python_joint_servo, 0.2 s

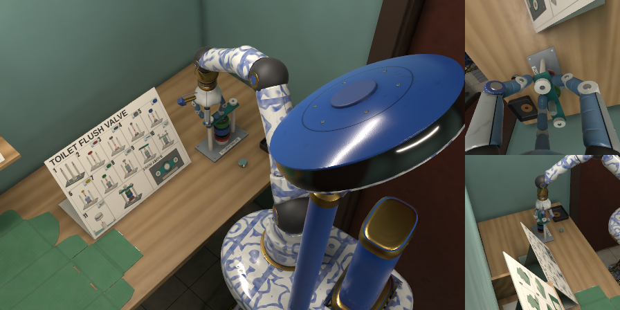R joints 40 41 20 85 -16 57 41, 530 -241 170, -1 0 -100, 55 -84 -1, 38, tips 0 -27 147, 23 13 146, -23 13 147. Torso joints 582. Base. Camera -247 678 1472, 37 -50 -78, -80 -60 0
arm.servo_j([0.701, 0.723, 0.345, 1.484, -0.273, 0.990, 0.707])
arm.gripper.move(0.038)
arm.move_thumb(0.000, -0.027, 0.147)
arm.move_index(0.023, 0.013, 0.146)
arm.move_middle(-0.023, 0.013, 0.147)
torso.move(0.582)
base.move(0.000, 0.000, 0.000)

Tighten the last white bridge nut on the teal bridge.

arm.servo_j([0.760, 0.740, 0.440, 1.486, -0.354, 1.001, 0.293])
arm.gripper.move(0.037)
arm.move_index(0.024, 0.013, 0.146)
